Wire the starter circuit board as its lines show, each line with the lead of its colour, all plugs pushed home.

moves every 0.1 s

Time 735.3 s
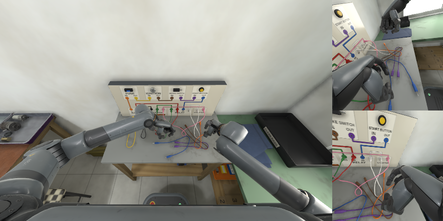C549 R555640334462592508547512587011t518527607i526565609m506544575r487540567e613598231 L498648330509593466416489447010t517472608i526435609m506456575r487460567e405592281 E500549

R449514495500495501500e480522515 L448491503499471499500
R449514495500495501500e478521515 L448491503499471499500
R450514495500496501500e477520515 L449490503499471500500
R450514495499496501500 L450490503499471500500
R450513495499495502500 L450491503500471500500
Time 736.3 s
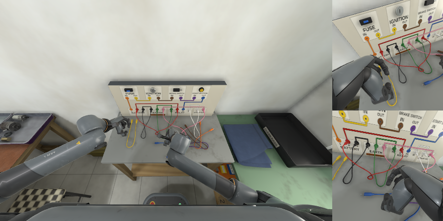C549 R498656328458591500531514594011t518527607i526565609m506544575r487540567e584618248 L443636334537593495511490401010t517472608i526435609m506456575r487460567e378578238 E500549

R464519496500497501500e477507508 L450491502499470500500
R476520497500498501500 L454491502500472500500
R490519499 L461493502500477500500
R498514500 L468495502500481501500
R501507500 L476496502500486501500
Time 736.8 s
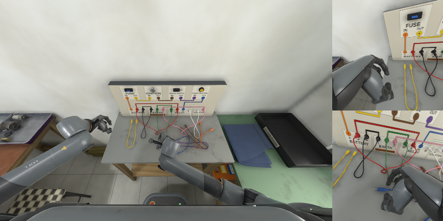C549 R490665327458591499528514595011t518527607i526565609m506544575r487540567e576620250 L421632335536593511553490416010t517472608i526435609m506456575r487460567e378576227 E500549

L486497501500491500500
L494500500
L499500500
hold
hold
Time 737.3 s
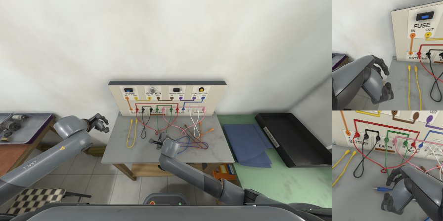C549 R490665327458591499528514595011t518527607i526565609m506544575r487540567e576620250 L418631335535593513557490419010t517472608i526435609m506456575r487460567e378577225 E500549

hold
R500502502t500502500i500497500 L500500500
R500507505t500501500i500499500
R500514508t500504499i500496498m500500498r500500499
R501519509499500500500t500503500i500498500m500501500r500501500
R500515506t500502499i500498499r500500499
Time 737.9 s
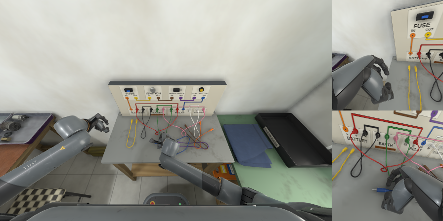C549 R490671330458591498528515595006t518530607i525562608m506544574r487540566e575620251 L418631335535593513557490419010t517472608i526435609m506456575r487460567e379577225 E500549

R500509502t500499501i500499501m500500501r500500501
R500505500t500499500i500499500
R500504499t500503499i500496499m500499498r500500498
Rt500501500i500500501m500499500r500500499
Rt500504499i500497499m500500499r500500499
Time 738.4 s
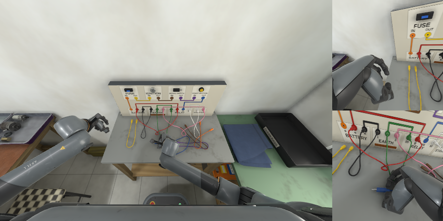C549 R490673331457590499528515595003t518532607i525559607m506543574r487540565e574620252 L418631335535593513557490419010t517472608i526435609m506456575r487460567e378577225 E500549

Rt499500501i500503502m500500501r500500501
hold
Ri500504503r500500501
Ri500504503
Rt500499501i500505503
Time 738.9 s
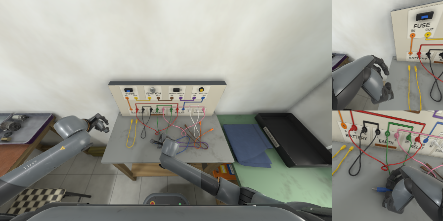C549 R490673331457590499528515595003t517532607i525559608m506543575r487540566e574620252 L418631335535593513557490419010t517472608i526435609m506456575r487460567e378577226 E500549

Rt500499501
Rt500502501i500501502
Rt500505500i500496501
hold
R501504500t500504500i500495500
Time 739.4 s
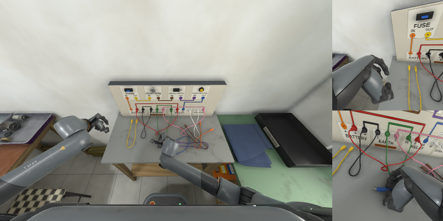C549 R490673331457590499528515595000t517535608i525557609m506543575r487540567e574620251 L418631335535593513557490419010t517472608i526435609m506456575r487460567e378577225 E500549

Rt500503500i500495500
Rt500500499i500498499
Rt501505498i500495497m500500498r500500498
Rt501509496i499491495m500500497r500500497
Rt501510496i499491495m500500497
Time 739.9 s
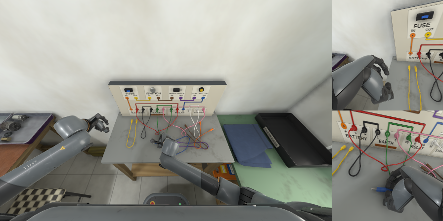C549 R490673331457590499528515595000t517537607i525554608m506543572r487540564e574620252 L418631335535593513557490419010t517472608i526435609m506456575r487460567e379577225 E500549

Rm500500497r500500497
Rm500500497r500500497
Rm500500497
Rm500500497r500500497
Rm500500497
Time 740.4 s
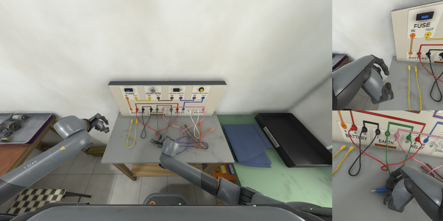C549 R490673331457590499528515595000t517538606i525554608m506544568r487540560e574620252 L418631335535593513557490419010t517472608i526435609m506456575r487460567e379577225 E500549

hold
Rm500500497r500501498
hold
hold
Rm500501499r500501498
R501499500
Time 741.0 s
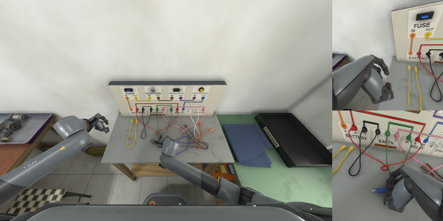C549 R490673331457590498528515595000t517538606i525554608m506544564r487542557e574620251 L418631335535593513557490419010t517472608i526435609m506456575r487460567e379577225 E500549

R501494500
R501486500t502506498i500493497m500501499r500501499e504498503
R501480501500502500500t502503499i500496498e503498504
R507475506499508501500
R514473512497516502500r500500501
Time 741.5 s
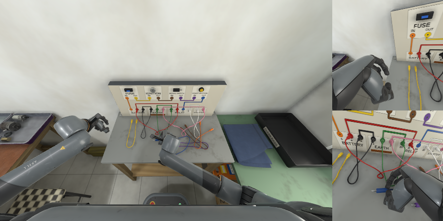C549 R492663333456590501536516592000t516538607i525554609m506545563r486543556e575620252 L418631335535593513557490419010t517472608i526435609m506456575r487460567e378577225 E500549

R520477517496524503500m500500501
R525483520496529504500t502505498i500495497
R526487522496531505500t502506498i500494497e483503500
R527490522497532505500t502507497i500493496e487500508
R527492522498532505500i499492495m500500499e493498514
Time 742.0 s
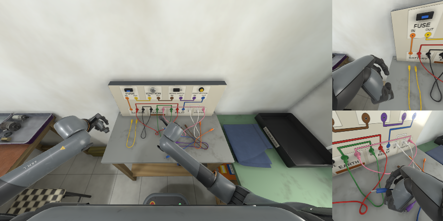C549 R506655345454586520577528557000t516538607i525553609m506545564r486543557e567621252 L418631335535593513557490419010t517472608i526435609m506456575r487460567e379577225 E500549

R526493523498532506500t502508496i499491494e498496520
R526493523498531506500r500500499e499494522
R526492523499531506500i499491495e497494520
R526492522500532506500e489495516
R526493523501532506500e483497514
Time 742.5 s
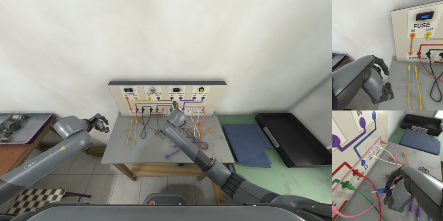C549 R521651358463582544592540503000t516538607i524553609m506545563r486543556e564619262 L418631335535593513557490419010t517472608i526435609m506456575r487460567e378577225 E500549

R525495525502531506500e481495516
R524500527502530505500e481493519
R518511527502524504500
R511521524501515502500
R505521518501507501500
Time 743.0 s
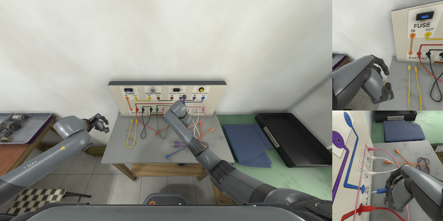C549 R531656373480578559581547466000t516538607i524553609m506545563r486543556e555615271 L418631335535593513557490419010t517472608i526435609m506456575r487460567e379577225 E500549

R501516513
R500509507
Rt503507497i500493495
Rt502505498i500495497
Rt502504499i500496498
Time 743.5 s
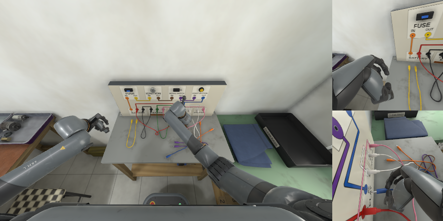C549 R531659376480578560581547466000t516538607i524553609m506545563r486543556e554614274 L418631335535593513557490419010t517472608i526435609m506456575r487460567e379577225 E500549

Rm500500501r500500501
R500498503497504503500
R500497505495509506500
R500498505495508506500
R500499504496505504500
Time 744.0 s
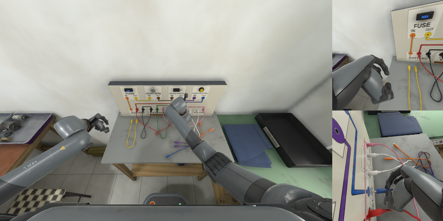C549 R531659378480580557573551455000t516538607i524553609m506545564r486543557e551611278 L418631335535593513557490419010t517472608i526435609m506456575r487460567e379577225 E500549

R500498503498503502500
R500498503
R501498502
R501496502
R501495502
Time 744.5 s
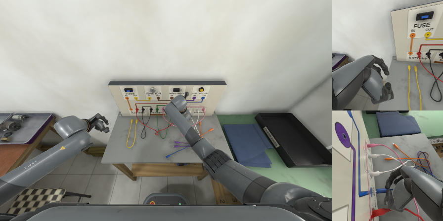C549 R531657379480580556572551453000t516538607i524553609m506545564r486543557e550610280 L418631335535593513557490419010t517472608i526435609m506456575r487460567e379577225 E500549

R502495501
R502494501501500500500t502505498i500495497
R502493502i499494496
R502493503501501500500t503507497i500493495
R501494503502501500500i499492495
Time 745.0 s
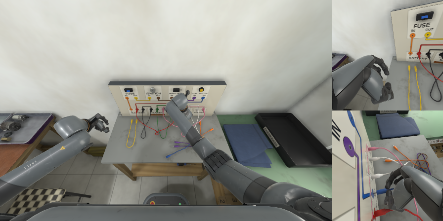C549 R532654379480580557572551453000t515538607i525554609m506545564r486543557e550610280 L418631335535593513557490419010t517472608i526435609m506456575r487460567e378577225 E500549

R500496503t503508496i499491494m500500499
Rt504509496i499490494
hold
Rr500500499
hold
hold
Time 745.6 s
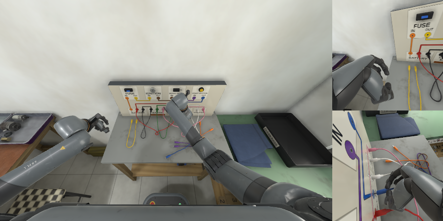C549 R532654379481579558572552453000t515539607i525554609m506545563r486543556e550610280 L418631335535593513557490419010t517472608i526435609m506456575r487460567e378577225 E500549

R499499502
hold
hold
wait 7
R498499505
R498499509
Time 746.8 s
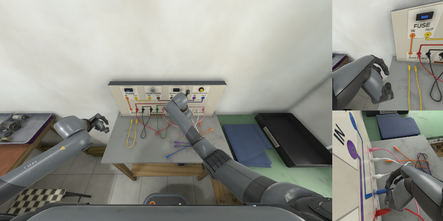C549 R532654380481579558572552453000t515539607i525554609m506545563r486543556e550610280 L418631335535593513557490419010t517472608i526435609m506456575r487460567e378577226 E500549

R498499512
R498498514
R498499515
R499499515
R499499515
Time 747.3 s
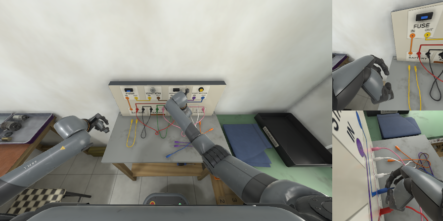C549 R532654384481580557571551453000t513542605i525555610m506545563r486543556e549607285 L418631336535593513557490419010t517472608i526435609m506456575r487460567e379577227 E500549

hold
hold
hold
R499499506
R499499502t505501499i500493495m500499503r500499503
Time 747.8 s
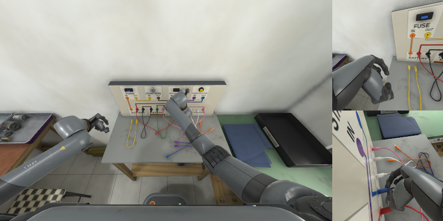C549 R532654383481579558571552453000t514541606i525555610m506545563r486543556e549607284 L418631336535593513557490419010t517472608i526435609m506456575r487460567e378577226 E500549

R499500502t504493501i500503498m500498507r500497506e504500500
Rt503487503i501509499m500499507r500499506
Rt503486504i501510500m500499508r500499506
R501499502t504486504i501509501m500501508r500500506
Rt501495500i500506500m500501507
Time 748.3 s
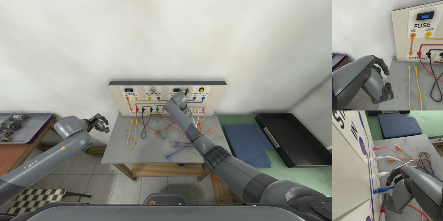C549 R531654383480579558572552454012t518526609i526565609m506543575r487540566e550607283 L418631335535593513557490419010t517472608i526435609m506456575r487460567e379577225 E500549

R501500499t500500499
R502497497
R503492494
R503486492500499500500m500500499
R501481489500497500500i500500501m500500498
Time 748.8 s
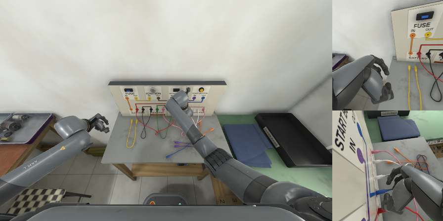C549 R532649380480579558572552454012t517527608i526568609m506544577r487541567e551609281 L418631335535593513557490419010t517472608i526435609m506456575r487460567e379577225 E500549

R499481480499490499500i500498500
R497484471499482497500i500497500m500500498
R494492466499475495500e522517472
R491500466499470495500e527514472
R490505468500468495500e532510474
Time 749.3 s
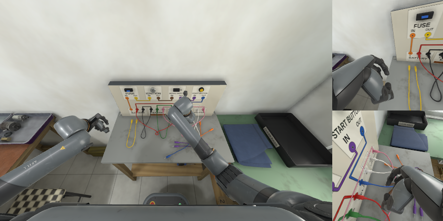C549 R529644363463582544588545489011t517527608i526565609m506544575r487541567e561617268 L418631335535593513557490419010t517472608i526435609m506456575r487460567e379577225 E500549

R489507470501469495500e534506476
R489508469501469495500e532503477
R489508469501469495500e530501478
R489508469502468495500e530498479
R489507469502468496500e531495480
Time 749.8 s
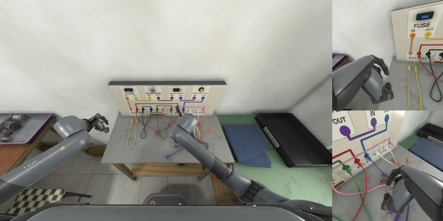C549 R522648345452585521582535544011t517527608i526565609m506544575r487541567e579618256 L418631335535593513557490419010t517472608i526435609m506456575r487460567e379577225 E500549

R489507470502469496500e530493482
R488507470503469496500e529491484
R488507470504469497500e529488486
R488508470504468498500
R489508470504468498500
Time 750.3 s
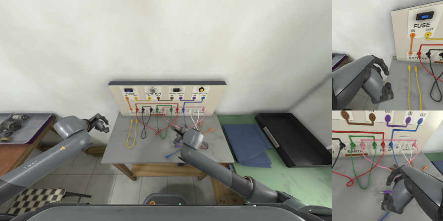C549 R516653327453588498544526586011t517527608i526565609m506544575r487541567e595612247 L418631335535593513557490419010t517472608i526435609m506456575r487460567e379577225 E500549

R489508469504469498500
R488508470505469498500e523483497
R487510471505469499500e522483501
R489513474504473500500e516486502
R492516480503479500500
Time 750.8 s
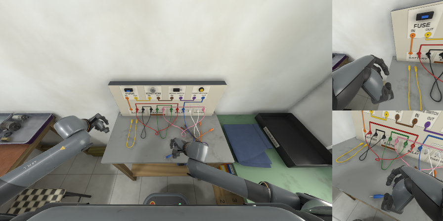C549 R510659311462591482492516598011t517527608i526565609m506544575r487541567e606604246 L418631335535593513557490419010t517472608i526435609m506456575r487460567e378577225 E500549

R495518488502487500500
R498517495501494501500
R499511498
hold
hold
hold
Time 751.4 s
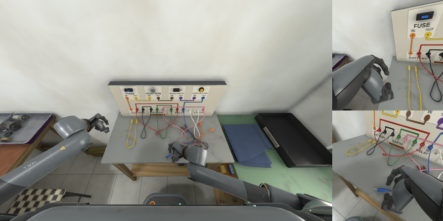C549 R509665308463591480483515597011t517527608i526565609m506544575r487541567e607604245 L418631335535593513557490419010t517472608i526435609m506456575r487460567e379577225 E500549

R500503503t500504500i500496500
R499508505
R498516506500501500500
R498522506t500500499i500499499r500500499
R498518504t501502498i500496498m500499498r500500498
